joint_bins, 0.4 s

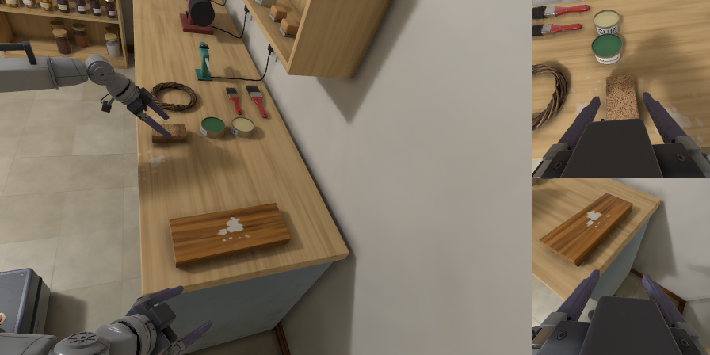R joints 17 129 117 38 -60 -57, 820 -269 66, 63 36 -69, 50 -87 0, 80. L joints 13 113 113 12 -51 -18, 816 313 50, 65 -1 -76, -1 -100 0, 80. Torso joints 621. Camera 774 -450 676, 36 59 -72, 93 -29 23

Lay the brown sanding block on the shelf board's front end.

128 128 128 128 128 128 255 125 142 142 116 100 137 254 128
